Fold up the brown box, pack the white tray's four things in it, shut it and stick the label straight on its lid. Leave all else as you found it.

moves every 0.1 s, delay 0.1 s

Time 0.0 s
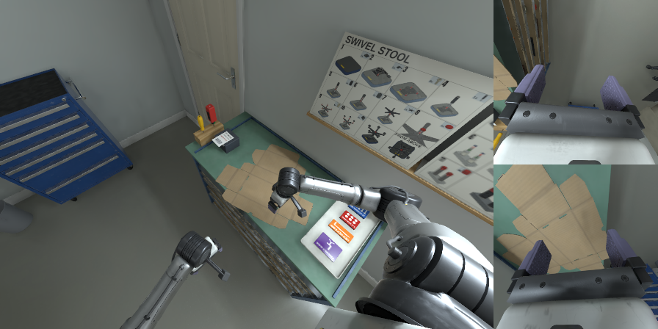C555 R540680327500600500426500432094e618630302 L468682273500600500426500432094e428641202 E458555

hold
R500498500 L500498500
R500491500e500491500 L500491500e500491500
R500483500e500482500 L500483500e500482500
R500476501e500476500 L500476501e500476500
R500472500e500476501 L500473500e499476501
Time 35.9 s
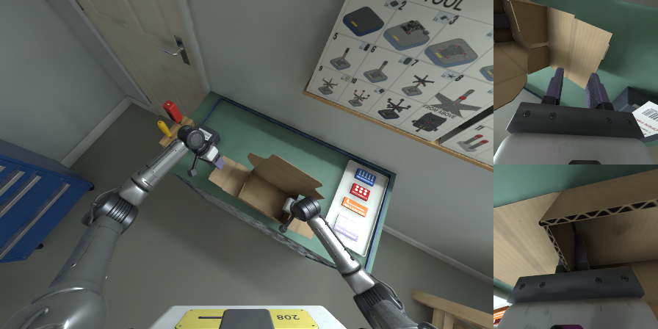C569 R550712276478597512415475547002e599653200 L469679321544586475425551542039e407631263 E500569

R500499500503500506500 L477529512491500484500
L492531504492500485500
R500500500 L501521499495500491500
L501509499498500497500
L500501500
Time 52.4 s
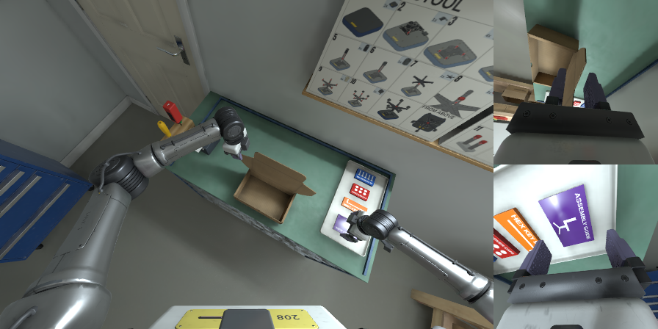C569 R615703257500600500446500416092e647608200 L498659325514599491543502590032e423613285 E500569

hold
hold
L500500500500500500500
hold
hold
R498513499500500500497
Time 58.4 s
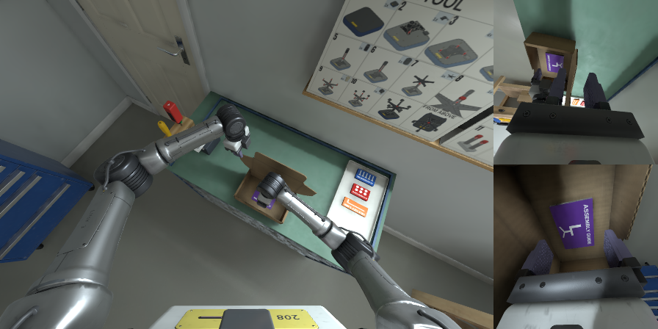C569 R529694288500600500451501413086e590652234 L498660327514599490548502588032e424612285 E500569

R547491473
R551498471
R551500471e546484465
R551500472e545480464
R551501472
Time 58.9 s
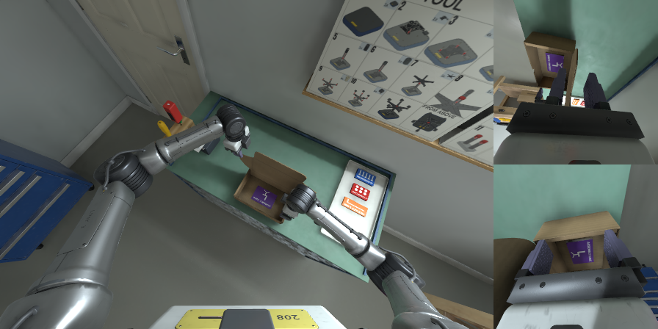C569 R554691274501600500451500413086e613645218 L498660326514599490548502588032e424612285 E500569

R552500476
R554500483500500500497
R555500496
R555501509
R554501519
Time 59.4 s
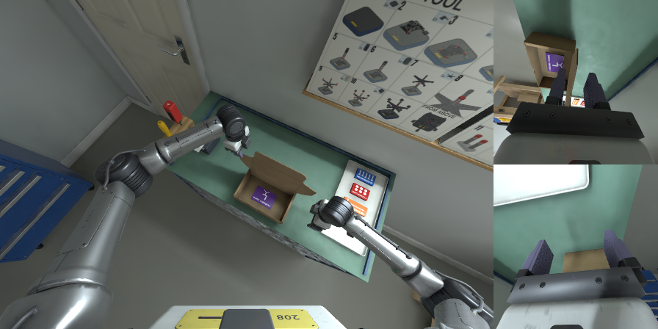C569 R582692268500600500451500413083e634628208 L498661326514599490548502588032e424612285 E500569

R552501524500501500500
R551501527500501500497
R550502529
R549502531
R547502533500500500497
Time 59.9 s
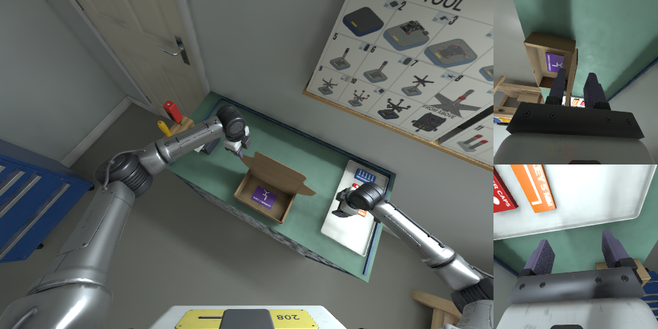C569 R608693282500600500451500413080e641619213 L498661326514599490548502588032e424612285 E500569

R547503534
R546505534
R545506534500501499500
R544506535500501499497
R544508536
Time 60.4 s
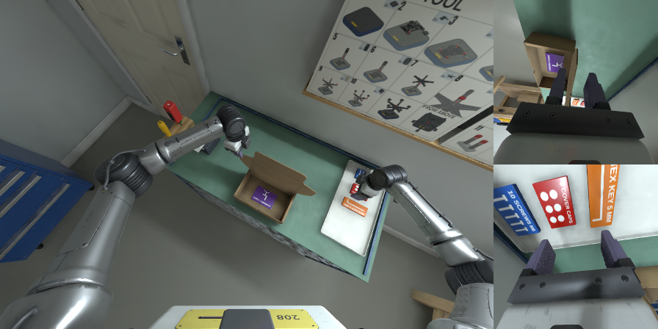C569 R632695300500600500450500413074e638620224 L498661326514599490548502588032e424612285 E500569

R543511536
R538518533
R532523529 L500500500
R520519519
hold
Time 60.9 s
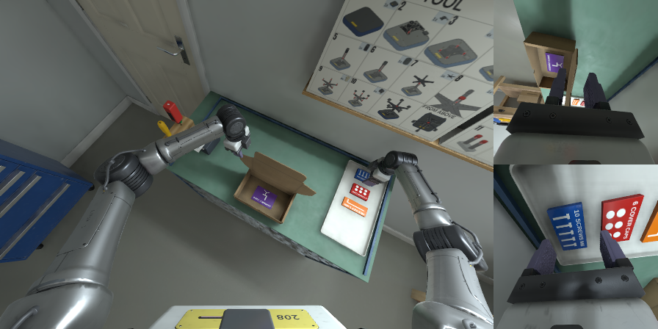C569 R650703315500600500450499413074e627623245 L499661327514599490548502588032e425612285 E500569

R501502501
R500501499
hold
hold
hold
